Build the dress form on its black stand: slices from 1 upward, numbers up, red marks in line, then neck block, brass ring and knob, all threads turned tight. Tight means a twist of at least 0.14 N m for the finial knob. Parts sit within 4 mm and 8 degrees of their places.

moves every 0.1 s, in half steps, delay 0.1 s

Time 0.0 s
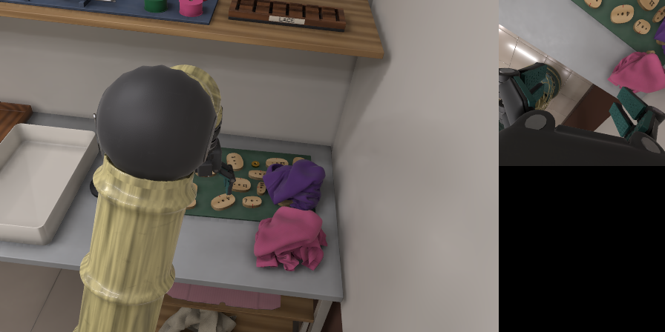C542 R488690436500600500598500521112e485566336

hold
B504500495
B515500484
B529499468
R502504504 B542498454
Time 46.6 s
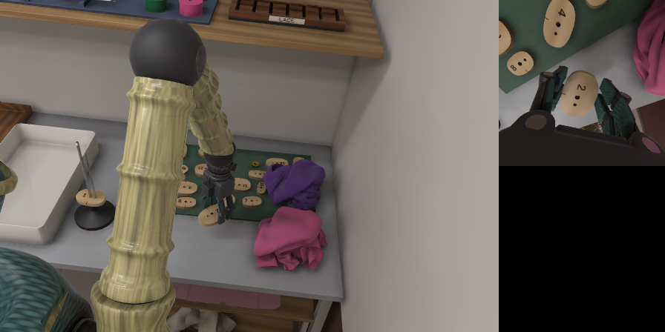C542 R495737465500600500571500429058e477581400

R404406513500402502500
R396412510498400502500
R390414508498398502500
R387420505500398502500
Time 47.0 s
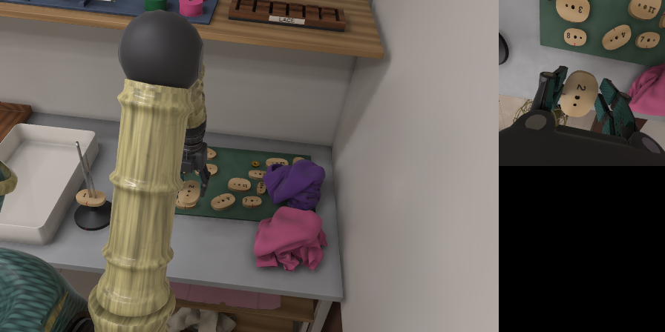C542 R475716468501600499600499494058e479572385

R385424503500398502500
R385426503500398502500
R383432501498398502500
R383434501498404502500
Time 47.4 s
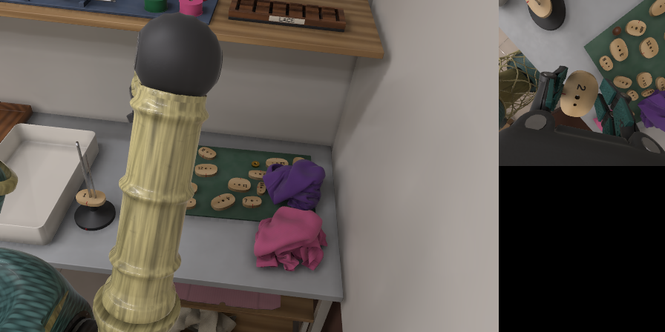C542 R450699469501600500576499565058e486571379

R387440501500418502500
R399448505500440504500
R415458506500464502500
R439472507500484502500
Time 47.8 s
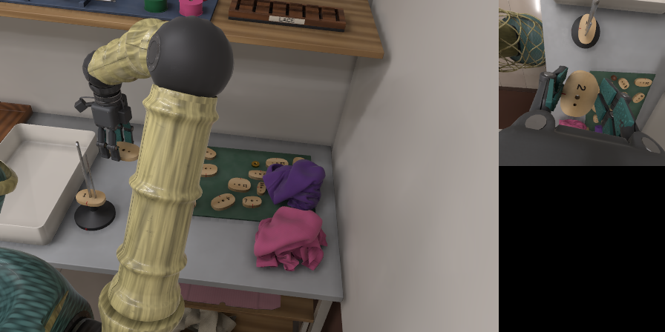C542 R427686469501600500525500597058e488573383

R463486504
R486494502
R496498500
R498500500
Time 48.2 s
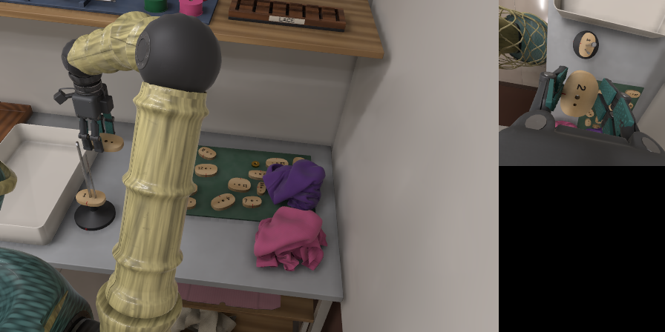C542 R418682470501600500518500598058e485573385

hold
R500500500
hold
hold
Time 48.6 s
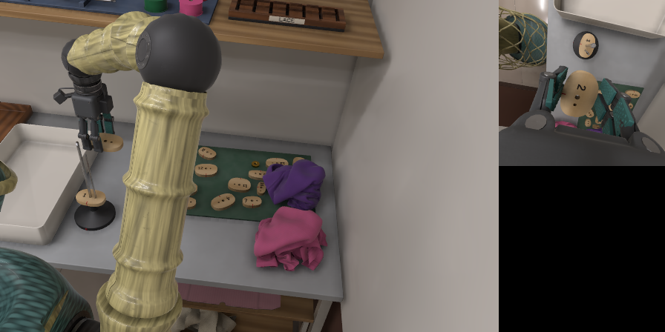C542 R417682470500600500518500598058e485573385

hold
R494500501
R488500503
R471500505
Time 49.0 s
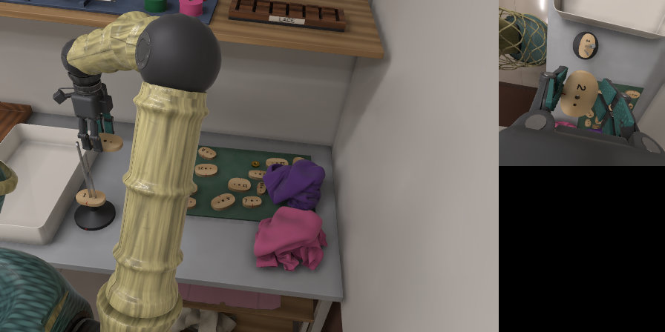C542 R417682471500600500518500598058e484573385

R453500509
R436500513500498500500
R426500514
R436498511500500500500
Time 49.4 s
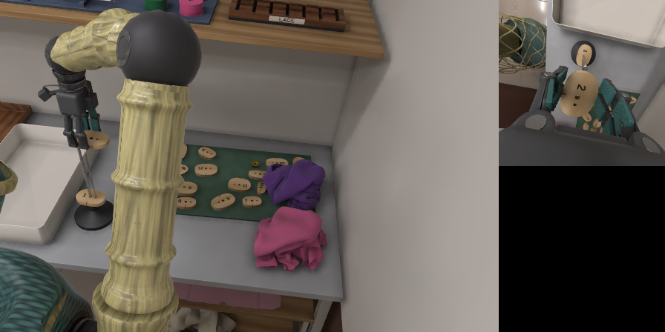C542 R405682473501600499517501599058e477574389

R451500508
R471504505
R490508503
R498512500
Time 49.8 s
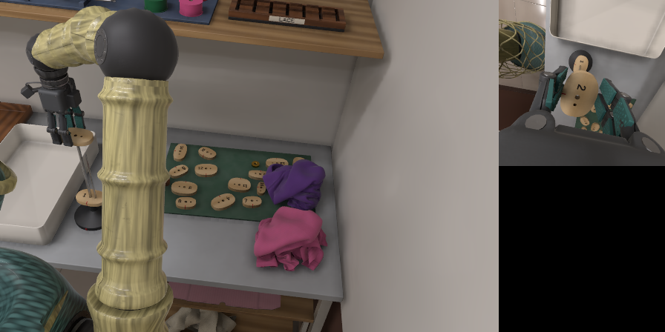C542 R396683475501600499517501598058e469576392

R500512498
R498512500
R498512500
R500510500
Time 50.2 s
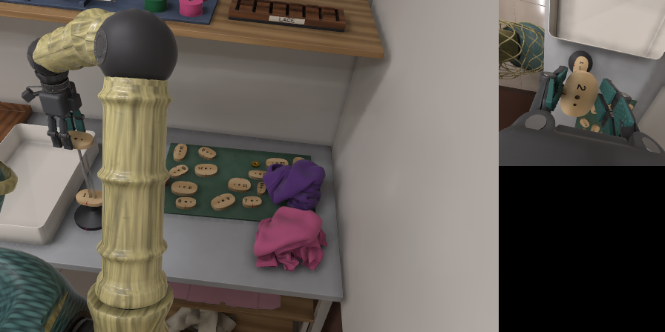C542 R396685475501600499517501598058e468576393

R500508500
hold
hold
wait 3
R500504500500500500507
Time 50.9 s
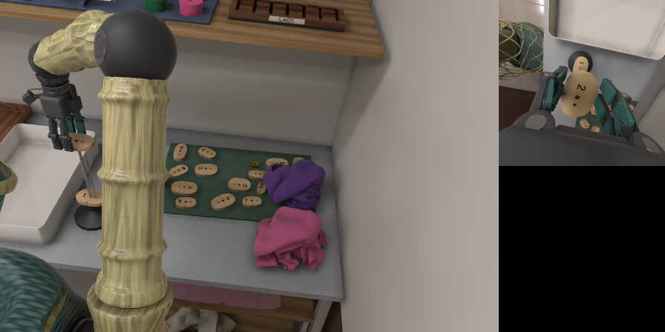C542 R396687475501600499517501598058e468577394

R500510498
R500524498e501506512
R500536500e500510518
R500540500502500504500
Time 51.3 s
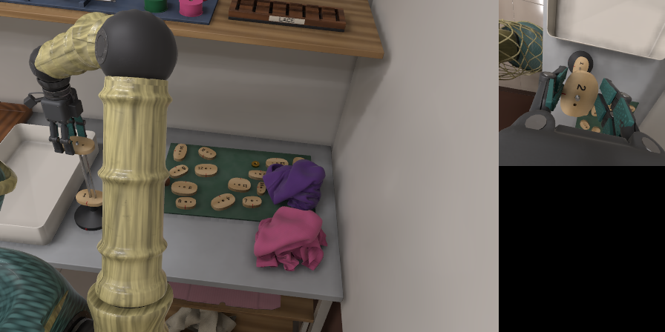C542 R396691475501600499517501598059e468577395

R500540498503500510500
R502532498503500525500
R504528498506500539500
R508524499507500547500
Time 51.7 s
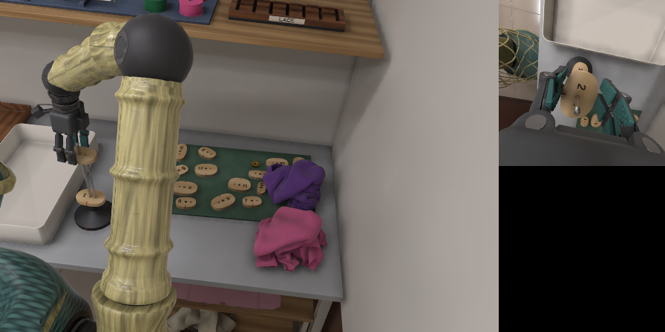C542 R397699475488599501517501599059e473580399

R508520499509500547500
R506518499509500547500
R506520497507500547500
R508524499506500549500
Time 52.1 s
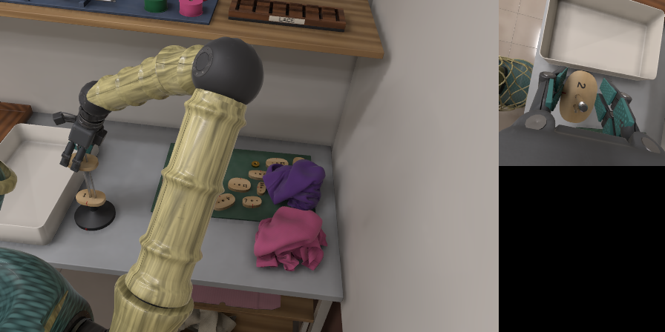C542 R398704474454589508517500599059e501589404

R508526499506500549500
R508532497507500545500
R506540499506500537500
R504558498503500525500
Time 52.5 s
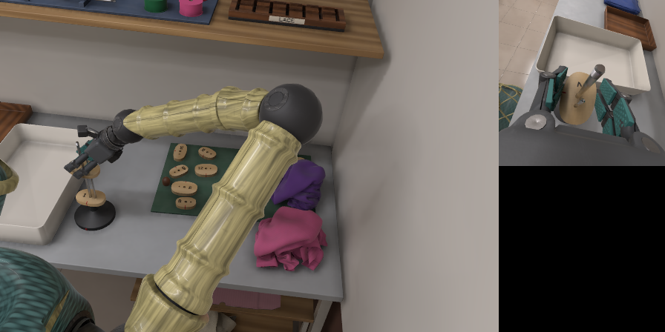C542 R400710474428568512517500599059e530612411

R502572498
R498578498
R498576498
R500564498
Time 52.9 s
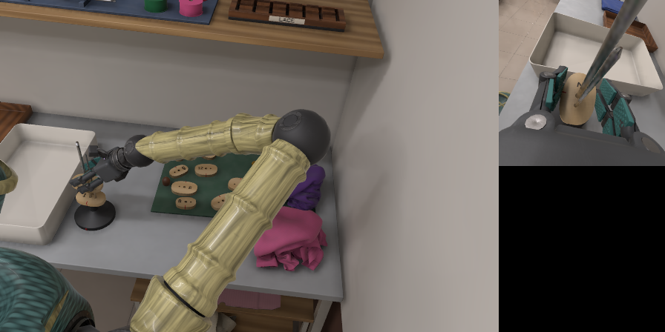C542 R400726474423562513517501599059e539631418

R500550498
R500534498
R500522498
R500514498
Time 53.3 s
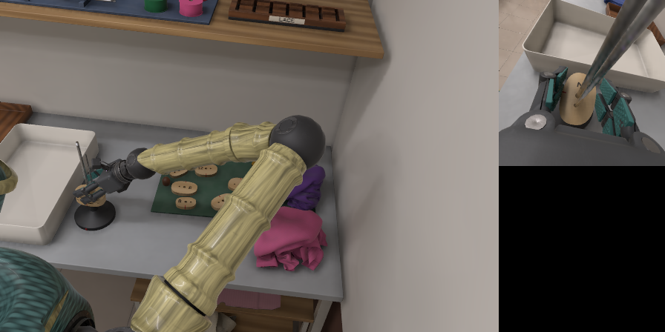C542 R400735474423562513517501599059e538638422

R500510498
hold
hold
hold
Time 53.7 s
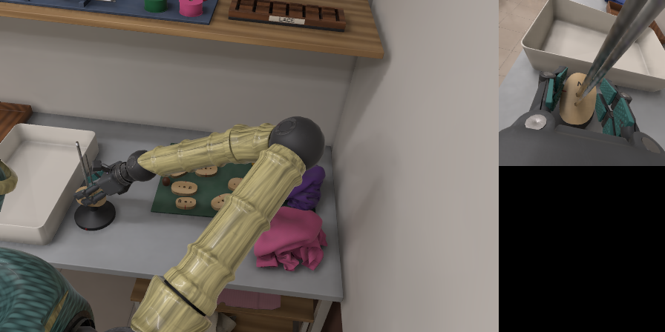C542 R400737474423562513517500599059e538639423

R498502500498500500511
hold
R498502500
hold
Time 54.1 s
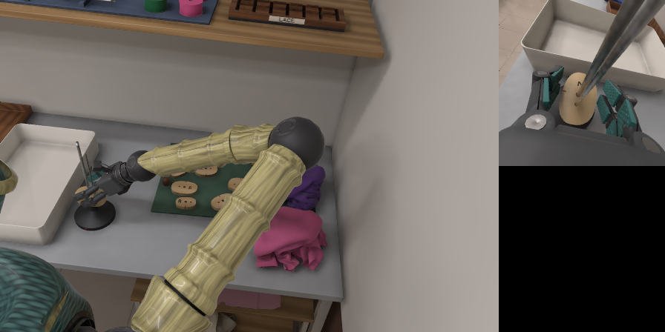C542 R400737474423562513517501599070e538639423

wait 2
R500498500
R504492498500498498500
R508484497501498494500
R520468498500500486500
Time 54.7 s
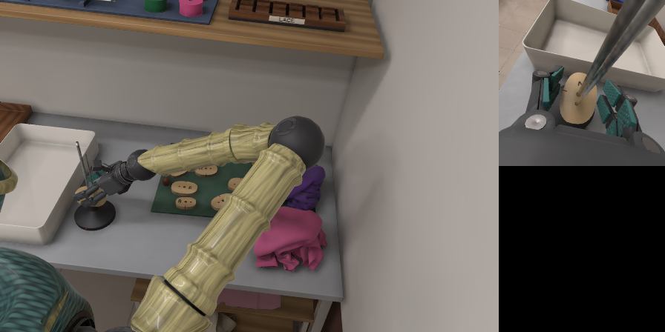C542 R401736474423563512516501599070e538639423

R530452497496500479500
R537442496495500473500
R544440501494502467500
R549442508494510465500
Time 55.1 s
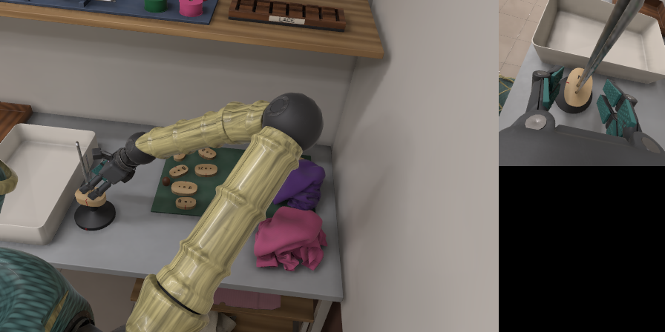C542 R408726473434575511517501599070e533620415

R553446512492520465500
R556454519490542467500e401380430
R559462527488562468500
R562470535485576472500
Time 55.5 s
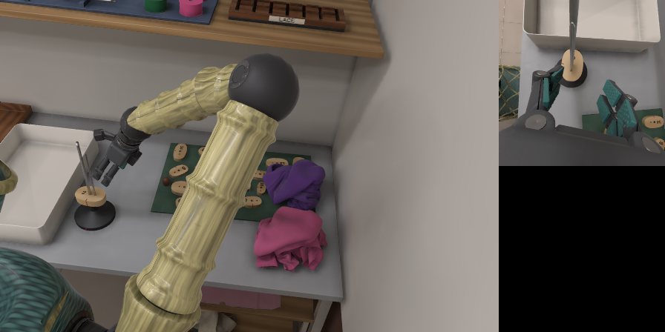C542 R421715476457589517540502592070e516594401

R564476542481586474500
R571486546477592475500
R579494551472596479500
R580506553470598484500
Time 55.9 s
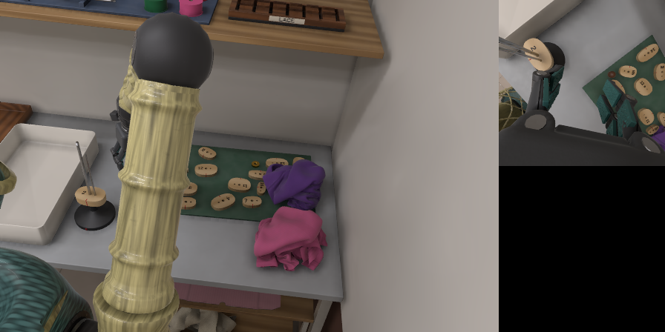C542 R436710485487597520588502548070e481576390

R580516553469600490500
R579526551474600495500
R575534547482600500500e451544559
R568544540492600501500e461544556
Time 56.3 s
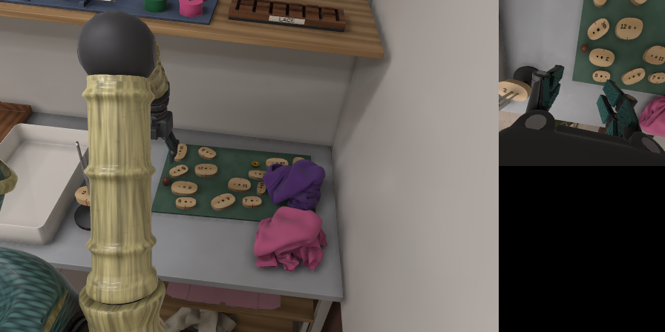C542 R453714496500600502597501474070e460580399

R563552533496598500500
R553558526500598498500
R546564521500598498500
R537568514500592498500e477546546
